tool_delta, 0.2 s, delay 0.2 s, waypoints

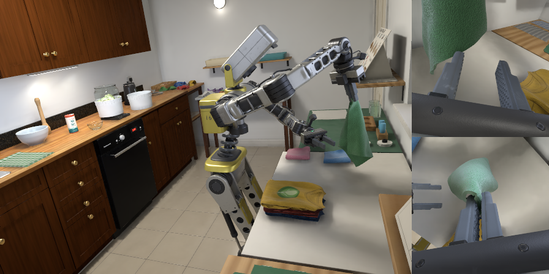R 527 304 1173, 28 96 6, 54 -11 -84, 5. L 461 520 1267, 31 10 -95, -95 1 -31, 40. Base. Camera 1501, -4 31 95, 99 14 0

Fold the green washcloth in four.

R499500500500500502502 L496504505506503500500 B500500500
